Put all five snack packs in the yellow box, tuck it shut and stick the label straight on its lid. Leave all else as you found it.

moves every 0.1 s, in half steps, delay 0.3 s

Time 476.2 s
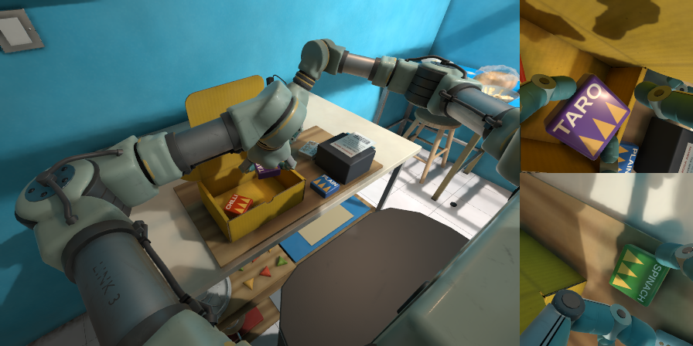C543 R508608410449582474573557537058t500517619i541523647m459524647e599565388 L502599365495582557494443582058t500535645i535483646m465483646e443562299

R496518495 L499574509e501530498
R496532492 L499572509e503530499
R493540493t500497500 L499558509e504528501
R493546493499502502500t500499500 L499546504e503528499
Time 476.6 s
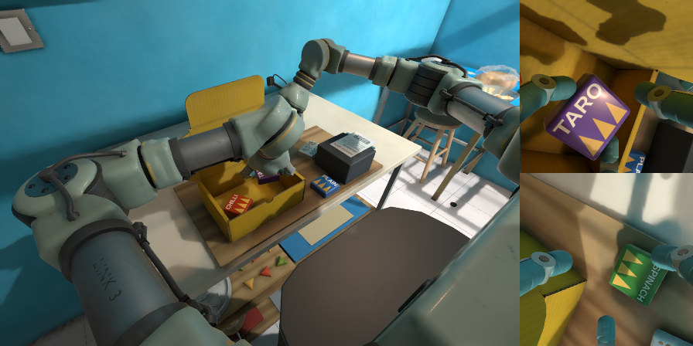C543 R508608410449582474573557537082t500453647i544525647m456525647e599566388 L501608366495582557494443582058t500535645i535483646m465483646e443564299

R493546493 L501532503
R495536494 L500516500
R495528494
R496518495 L499500497
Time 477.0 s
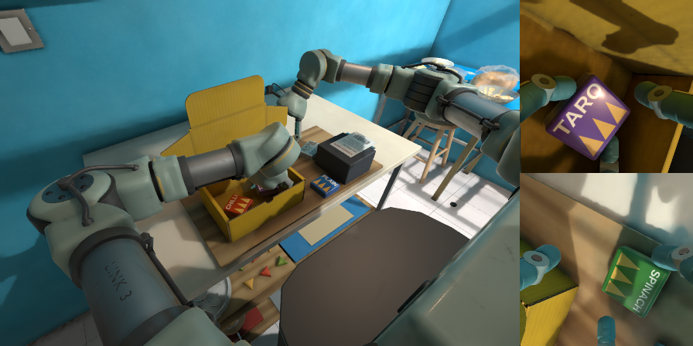C543 R507616409449582474573557536086t500449647i544525647m456525647e598571387 L501619368495582557494443582058t500535645i535483646m465483646e444568299

hold
hold
hold
hold
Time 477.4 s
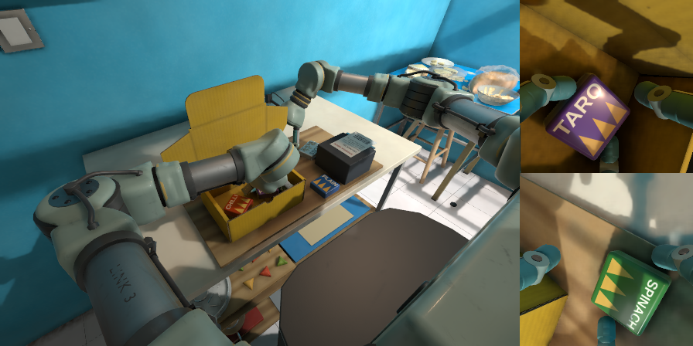C543 R506621409448582474573558536086t500449646i544525647m456525647e598573387 L501620369495582557494443582058t500535645i535483646m465483646e444569299

hold
R501496496
L498496496
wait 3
Rt500503500i497498500m503498500 L501496496
R502496497t500512500i490494500m510494500 L501494496t500503501i495499500m505499499
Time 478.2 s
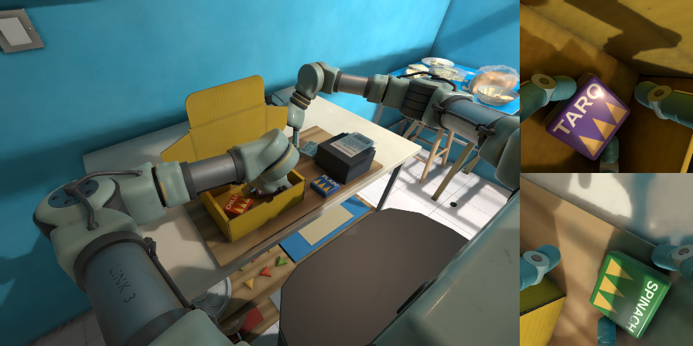C543 R506621408448582474573558536086t500449646i544525647m456525647e598573387 L501620369496582557494443582058t500535645i535483646m465483646e444569299

Rt500512500i490494500m510494500 Lt500510501i503495500m497495500
Rt500502500i498499500m502499500 Lt500514502i508492501m491492501
Rt500503499i494496498m506497498 L499494497t500512501i509493501m491493501
R499496497t500506499i490494498m510495498 L499488497i507495500m493495500
R499490497t500507499 L500470493i503498500m497498500
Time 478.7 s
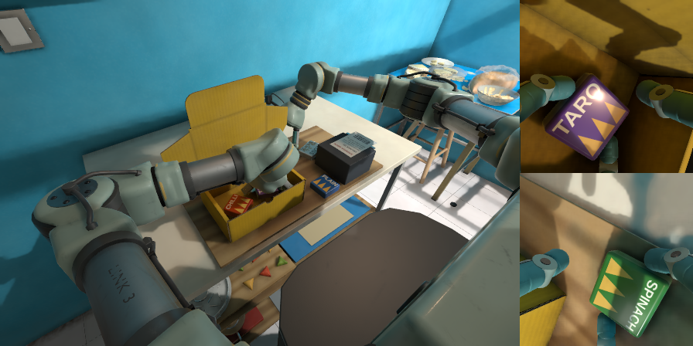C543 R507621409448582474573558536067t500460647i537521647m463521647e598573387 L501620368495582557494443582067t500541646i536480646m464480646e444569299

R499480497t500506499i489496498m511495498 L501448488
R504458498501500498500i490497498 L498420482
R510438500501502498500m510497498 L495400475
R522416503501508496500t500496502i497502501m503502501 L481390463
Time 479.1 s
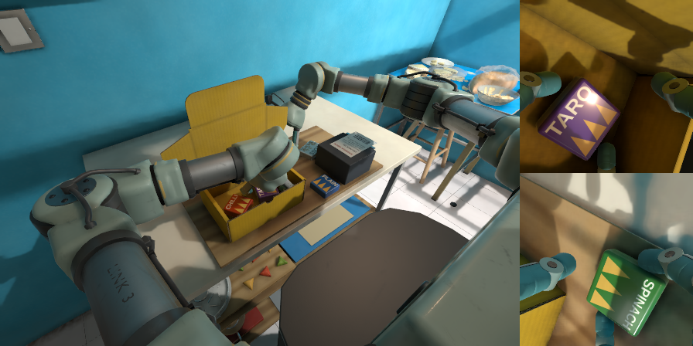C543 R507621409448582474573558536060t500465646i535517646m465518646e598573387 L501617368496582557494443582085t500550647i544475647m456475647e443566299

R538406504500516493500i497503501m503503501 L468394451500502500500
R560410500500526490500t500497501 L447412435
R579422491499534487500t500499500i495501500m505501500 L430428421
R589442469500538486500m506500499 L417446409500502500500
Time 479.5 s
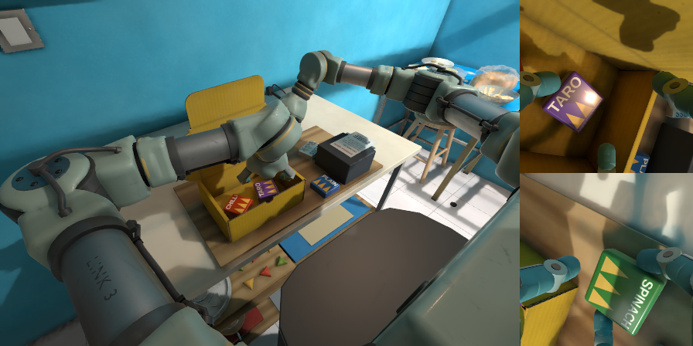C543 R509610409449582476575557534060t500465646i535518647m465518647e601566388 L499601364496582557494442582086t500551647i544475647m456475647e440554295

R590458445500540486500i494499499 L410456405
R576474414499538487500i493498499m507499499 L408466401
R556482393500538490500 L409470402500502500500
R526488377500534493500i492498498m507499498 L412474409499502502500
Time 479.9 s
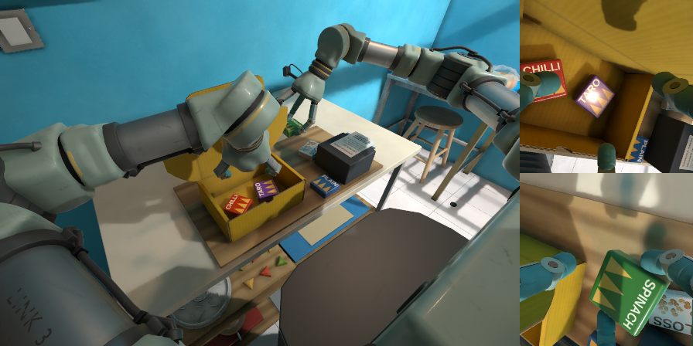C543 R520599409451586484583552520063t500463647i535521648m465520648e612560387 L489590353496582558494442581086t500551647i544475647m456475647e432549283

R500492372502532494500i492497498m508498498 L413476421499504502500
R471492372502530494500i492497498 L413478443499504502500
R450492379501528496500i492497498m509498498 L411480464499506502500
R427490390499526497500i491498498 L406482485500506500500
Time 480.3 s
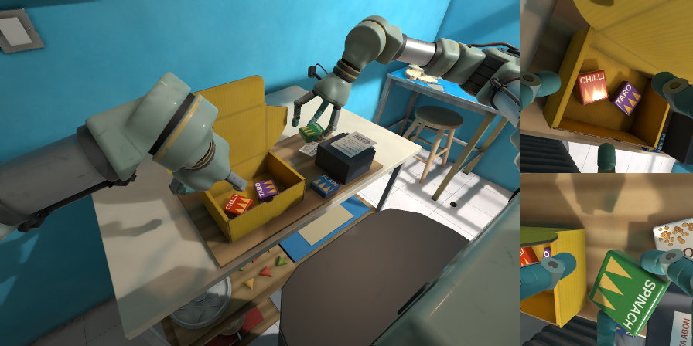C543 R531595390454589497589546499062t500463647i535520647m465520647e626558384 L472584334497582558496442582086t500551647i544475647m456475647e420548254

R412490402499524497500m510498498 L404484495500506500500
R397490413499522497500i490498498 L413486499500506500500
R388490426501520498500m510498498 L432488497500504500500
R380492438501520498500m511498498 L461492497
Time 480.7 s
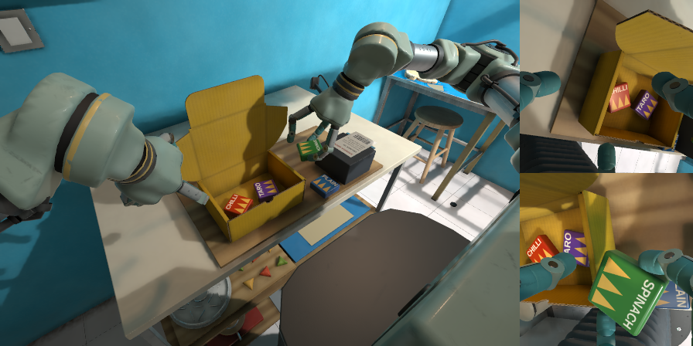C543 R522594370457590505589544485061t500463647i534519647m465519647e610555388 L456581328499582557499443582086t500551647i544475647m456475647e418550238

R379498447501520498500i489498498 L485494497
R385506456501522498500 L498496499500500500500
R397514466502522501500m512497498 L503496499
R419520476502520501500
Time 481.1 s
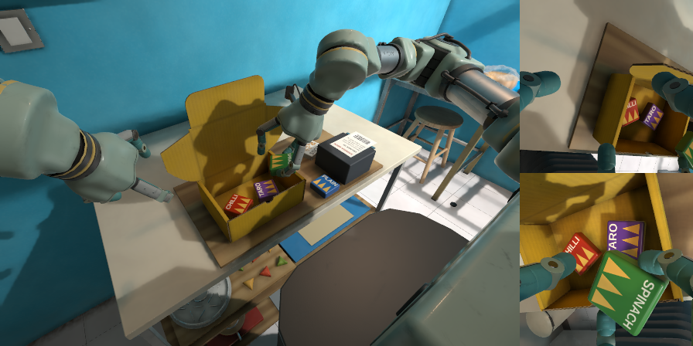C543 R502593358459591511587542474061t500463647i534519647m466519647e582551386 L445580328500582557501443582086t500551647i544475647m456475647e418551233

R444520483502516501500i488498498m512497497
R471514490m512498497
Rm513498497
Ri487498497
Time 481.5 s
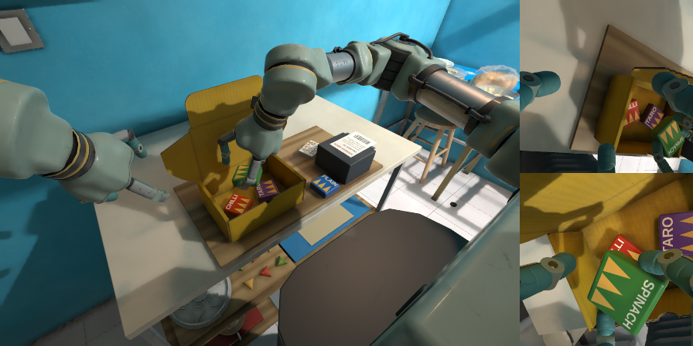C543 R485596352462591517583542463061t500463647i534519647m466519647e564551381 L444579328500582557501443582086t500551647i544475647m456475647e418551233

hold
Ri486498497
Rm513499497
Rm514499497
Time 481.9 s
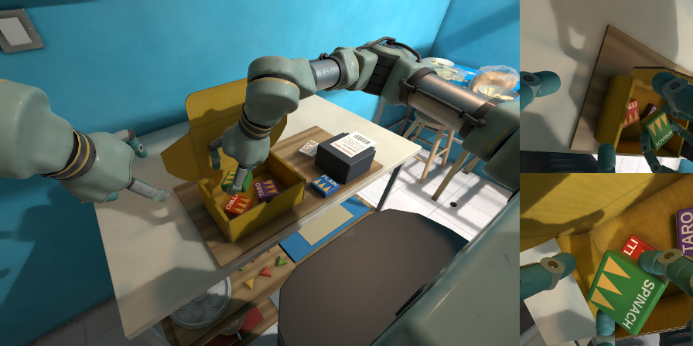C543 R482598351462591518582542461060t500463647i534519647m466518647e562552380 L445579328500582557501443582086t500551647i544475647m456475647e418551233

R503498502i486498497 L504498501
R505498503i485498497
L506498502
hold
Ri485498497m515499497
Ri484498497
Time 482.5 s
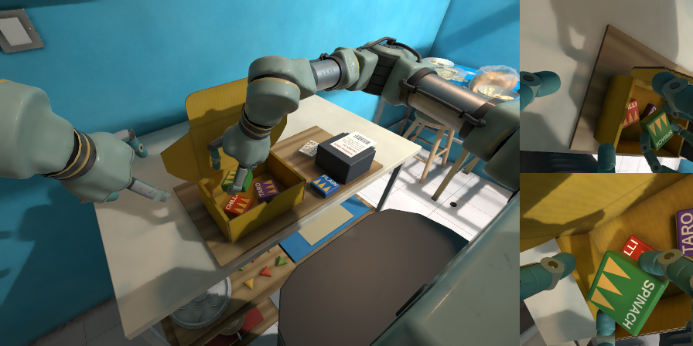C543 R482598352462591518582542461060t500463647i534519647m466518647e562552380 L445579329500582557501443582086t500551647i544475647m456475647e418551233

hold
R503502499i484497497
R502514501m516499497
R501530503e497536501
R499546504i484497496e499544502
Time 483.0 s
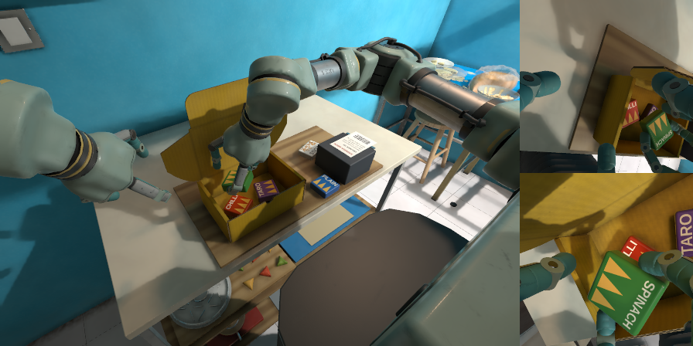C543 R482598352462591518582542461060t500463647i533519647m466519647e562552380 L445580329500582557501443582086t500551647i544475647m456475647e418551233

R498556506
R498558506i483497496m517498496
R497552505i483496496
R498542503
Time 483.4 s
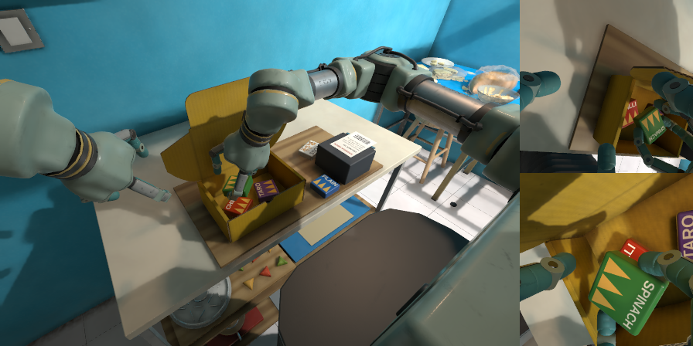C543 R482605353462591518582542461060t500463647i533519647m466519647e562558381 L445580329500582557501443582086t500551647i544475647m456475647e418551233

R499530502m518497496
R502520501
R502512501
R502504501m518497495
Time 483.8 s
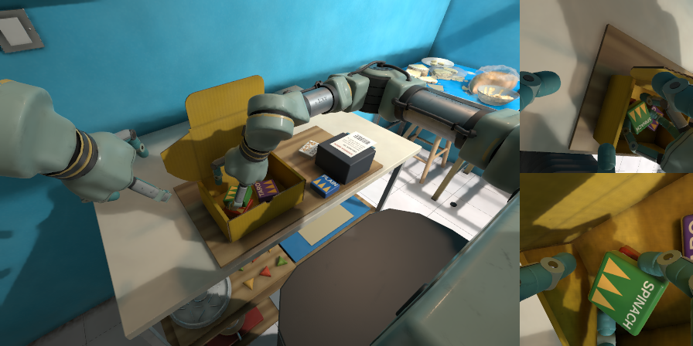C543 R481614354462591518582542461060t500463647i533519647m466519647e562564380 L445580329500582557501443582086t500551647i544475647m456475647e418551233

hold
hold
R503496499t500496500i486499496m514500496
Rt500487500i494504498m506505498
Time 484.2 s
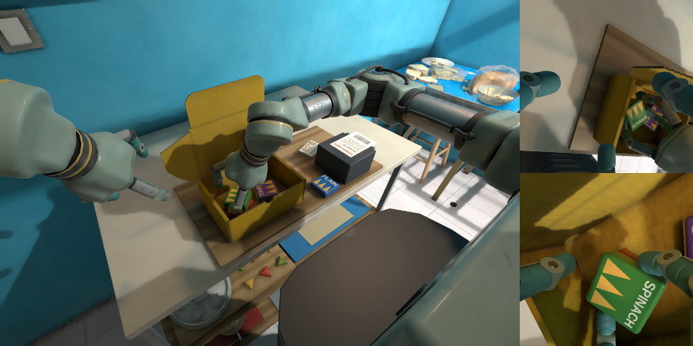C543 R481615354462591518582542461060t500463647i533518647m467519647e563565380 L445580329500582557501443582086t500551647i544475647m456475647e418551233

Rt500487500i497506498m503507498
R503496499i499506499m501506499
R503494499i500504499m499504499
R504488498i502503500m499504500
R507470497i502503500m498503500
